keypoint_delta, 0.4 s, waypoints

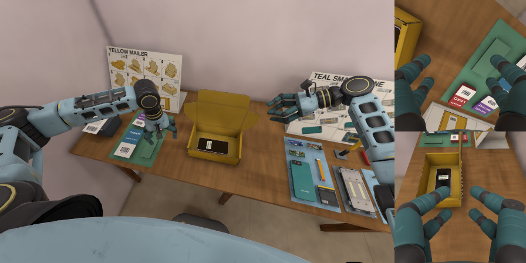R 288 408 379, -80 58 18, 22 0 97, 25, tips 18 -21 131, 19 21 131, -19 21 131, -19 -20 131. L -146 503 328, 0 100 0, -96 0 -30, 79, tips 19 48 131, 19 -47 131, -19 -48 131, -19 47 131. Base. Head 12 55. Camera 628, 0 82 57, 100 0 0

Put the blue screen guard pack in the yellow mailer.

R500500500498500496500500504t500500500i500500500m500500500r500500500 L323517523500499547497500453t500501500i500500500r500500500 B500500500
